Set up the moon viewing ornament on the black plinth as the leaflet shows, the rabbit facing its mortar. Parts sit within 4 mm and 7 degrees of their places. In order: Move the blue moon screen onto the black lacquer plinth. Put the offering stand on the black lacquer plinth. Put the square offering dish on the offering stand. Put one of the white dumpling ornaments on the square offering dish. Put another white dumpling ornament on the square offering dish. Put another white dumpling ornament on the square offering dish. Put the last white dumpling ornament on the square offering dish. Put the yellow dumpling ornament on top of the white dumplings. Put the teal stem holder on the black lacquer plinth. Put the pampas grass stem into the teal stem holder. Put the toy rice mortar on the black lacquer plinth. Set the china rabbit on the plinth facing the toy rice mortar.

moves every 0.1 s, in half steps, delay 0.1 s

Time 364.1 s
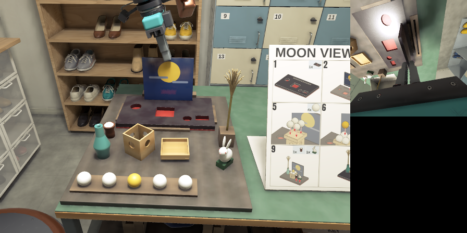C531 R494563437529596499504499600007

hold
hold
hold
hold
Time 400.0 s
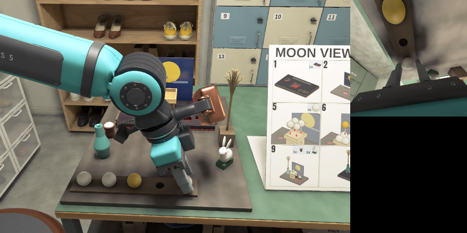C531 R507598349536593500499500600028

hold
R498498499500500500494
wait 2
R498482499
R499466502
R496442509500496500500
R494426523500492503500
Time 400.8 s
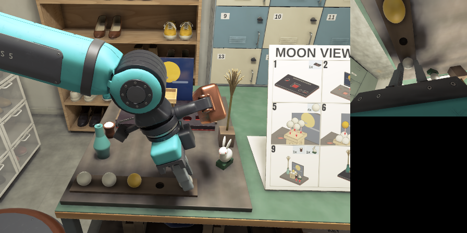C531 R507595349536593500499500600028

R490408537500486503500
R487396549501480506500
R483390564500474507500
R481392575500470507500
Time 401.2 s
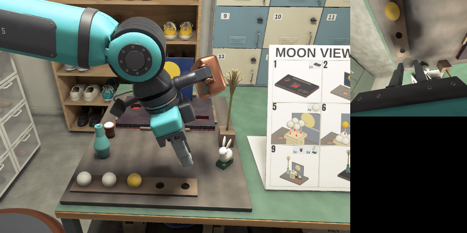C531 R506581355534594503491500600028

R478406592500468507500
R473424606499466509500
R469448618499466509500
R468466627499464509500
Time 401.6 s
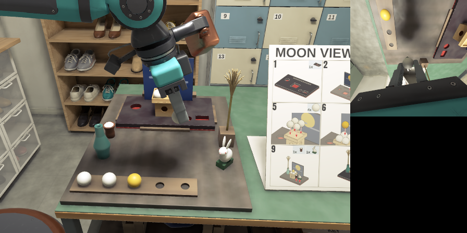C531 R503567367529595507476500597028

R467484631499464509500
R467494634499464509500
R467502634496464509500
R469508633497466508500
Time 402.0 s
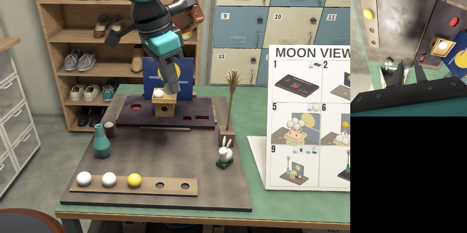C531 R497563391522597511455500589028

R468520630497468508500
R469532625498470506500
R471546612498472506500
R474552595498478506500
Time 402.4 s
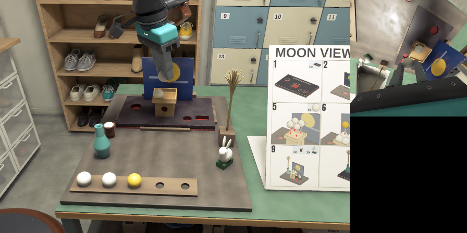C531 R493567412516598512439501580028

R482552566499484504500
R490546542
R493530520500494500500
hold
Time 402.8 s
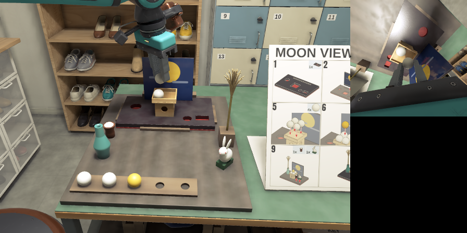C531 R490575423513598512433500574028

hold
hold
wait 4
R497500500
R496504499
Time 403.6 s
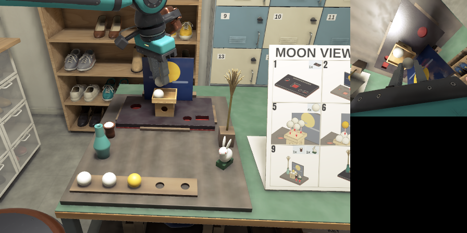C531 R490576424513598512432500573028

R496508499
R496510499
R497510500
R497510500
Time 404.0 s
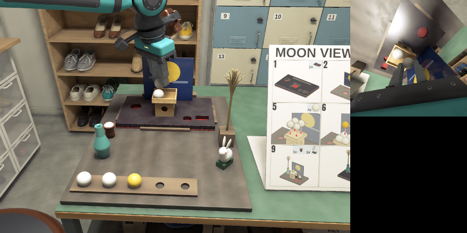C531 R490578424513598512432500573028

R498508499
R497508498
R497508498
R497510498
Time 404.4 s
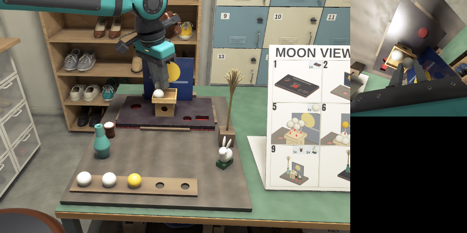C531 R490580424513598512432500573028

R498510499
R498510499
hold
R497504500
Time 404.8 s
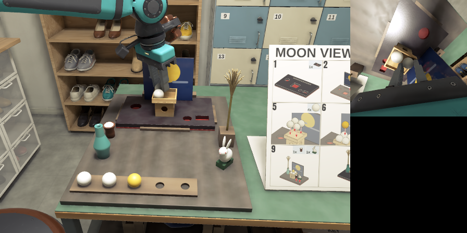C531 R490582424513598512432500573028

hold
hold
hold
R497498498500500500510
R497498498500500500506
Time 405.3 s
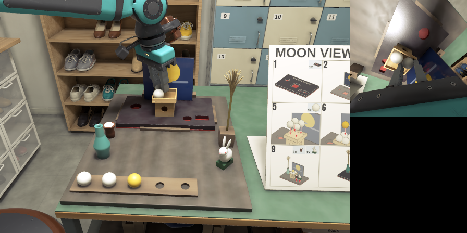C531 R490582424513598512432500573028

hold
hold
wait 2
R498482499
R497468498
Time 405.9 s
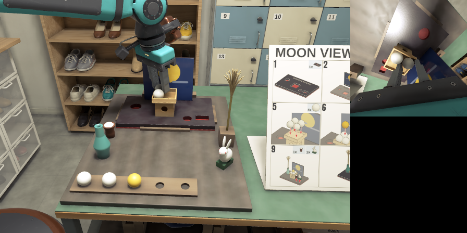C531 R490582424513598512432500573034

R494460488500502500500
R489464475501504498500
R480472446501508498500
R471478420502512497500
